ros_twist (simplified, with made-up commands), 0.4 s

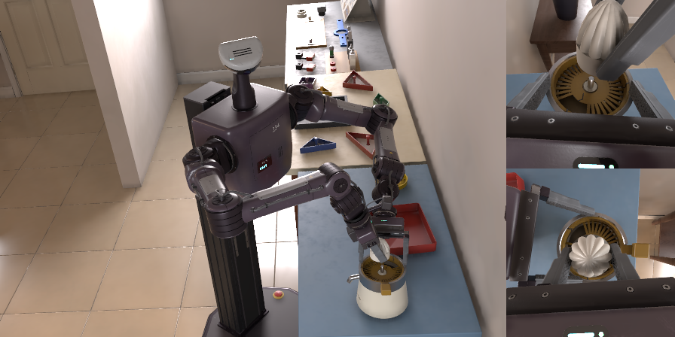R 559 -62 198, 31 29 -91, 68 -73 0, 53. L 556 -39 148, 41 -77 -48, -88 -47 -1, 110. Base. Camera 1225 -1192 1348, -59 60 -54, 76 64 -11

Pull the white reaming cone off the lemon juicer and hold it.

right_twist: {linear: {x: -0.149, y: -0.144, z: 0.054}, angular: {x: 0.00, y: -0.01, z: 0.07}}
right_gripper: {position: 0.043}
left_twist: {linear: {x: 0.003, y: -0.004, z: 0.037}, angular: {x: 0.01, y: 0.00, z: 0.00}}
left_gripper: {position: 0.110}
cmd_vel: {linear: {x: 0.000, y: 0.000}, angular: {z: 0.000}}
